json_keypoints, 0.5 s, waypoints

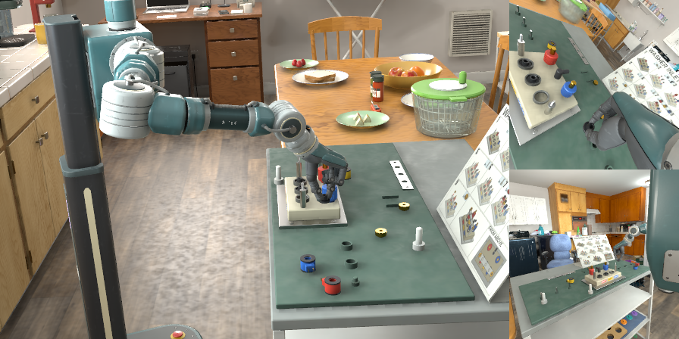R 381 -480 918, 1 0 -100, 98 17 1, 2, tips 15 33 124, 16 57 126, 7 44 65, -9 41 58, -21 40 53. Base. Camera -216 -1800 1548, 29 88 -36, 94 -33 -5
{"arm": {"points": [380.5, -479.7, 1037.6, 370.3, -481.6, 917.5, 392.2, -477.7, 917.6], "thumb": [14.6, 33.3, 124.2], "index": [16.2, 57.0, 125.8], "middle": [6.8, 44.1, 65.5], "ring": [-9.4, 40.6, 57.7], "little": [-21.2, 40.1, 52.7]}, "base": [0.0, 0.0, 0.000]}

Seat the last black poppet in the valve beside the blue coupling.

{"arm": {"points": [375.9, -371.6, 1067.7, 368.9, -372.5, 947.5, 388.6, -369.1, 948.0], "thumb": [17.6, 45.4, 121.2], "index": [18.0, 46.0, 121.8], "middle": [6.8, 45.1, 62.5], "ring": [-10.4, 41.7, 56.7], "little": [-21.6, 42.0, 50.9]}}
